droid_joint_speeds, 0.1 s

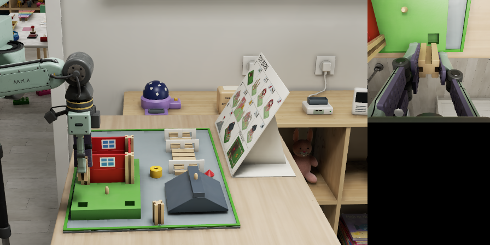R joints 99 102 -76 106 106 -100 -1, 557 -327 149, -1 1 -100, 19 -98 -1, 23. Torso joints 604. Base. Camera 971 -1671 815, -11 92 -37, 99 13 2

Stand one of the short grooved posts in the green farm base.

[0.02, -0.19, -0.27, 0.08, -0.25, 0.20, -0.02, 1.00, -0.008, 0.000, 0.000, 0.00]
